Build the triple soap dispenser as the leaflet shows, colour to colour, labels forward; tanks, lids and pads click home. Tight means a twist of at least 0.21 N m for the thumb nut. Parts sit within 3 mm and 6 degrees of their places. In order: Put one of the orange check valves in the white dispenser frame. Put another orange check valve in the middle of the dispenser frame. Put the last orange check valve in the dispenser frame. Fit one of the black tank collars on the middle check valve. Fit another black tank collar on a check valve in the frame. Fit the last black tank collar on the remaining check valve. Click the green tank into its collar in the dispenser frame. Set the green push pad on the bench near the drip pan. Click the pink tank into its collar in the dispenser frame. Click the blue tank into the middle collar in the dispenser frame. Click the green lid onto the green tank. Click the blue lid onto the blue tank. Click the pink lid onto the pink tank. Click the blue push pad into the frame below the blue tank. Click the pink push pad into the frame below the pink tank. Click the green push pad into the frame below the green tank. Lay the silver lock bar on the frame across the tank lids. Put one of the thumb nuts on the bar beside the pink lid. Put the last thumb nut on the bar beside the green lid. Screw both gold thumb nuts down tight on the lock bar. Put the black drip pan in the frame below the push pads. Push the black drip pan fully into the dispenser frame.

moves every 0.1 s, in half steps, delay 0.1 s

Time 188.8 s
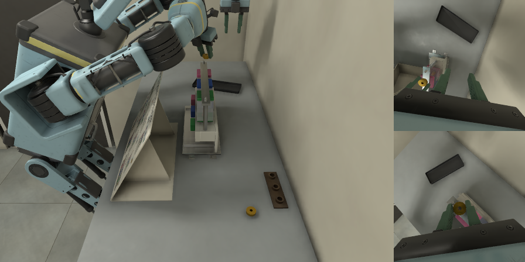C537 R510606517522591535584500446028e478563424 L537590537500600500600500499041e470559568

R497516510
hold
hold
R500498500
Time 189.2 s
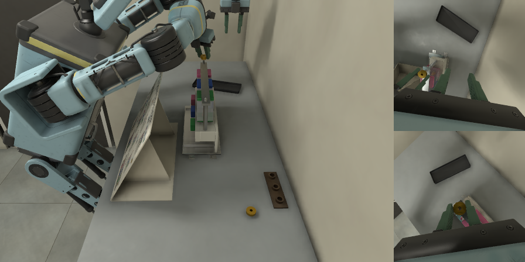C537 R509609521521590537587500450028e478565426 L537590537500600500600500499041e470559568

hold
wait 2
R500502500497500501500
R500504500
R500506500
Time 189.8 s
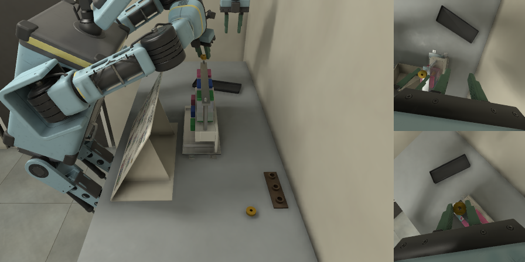C537 R509609521521591536587500450028e478565427 L537590537500600500600500499041e470559568

R500506500
R500506500
R500510500e498496499
R500514500
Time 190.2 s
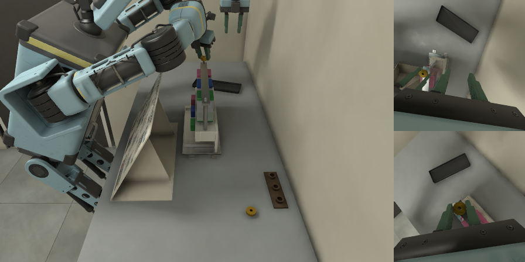C537 R509611521520591536587500450028e478566427 L537590537500600500600500499041e470559568

R500516500
R500510500
hold
hold
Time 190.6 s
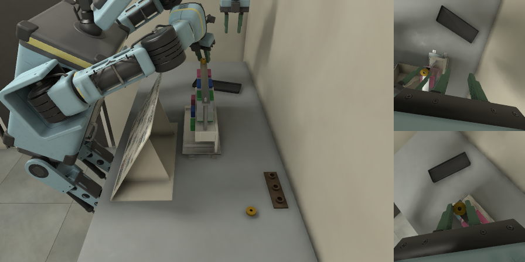C537 R509613521521591536587500450028e478566427 L537590537500600500600500499041e470559568

R500502500500500500514 L500490500
R502500501 L500482500
L500494500
R499498502 L500514500
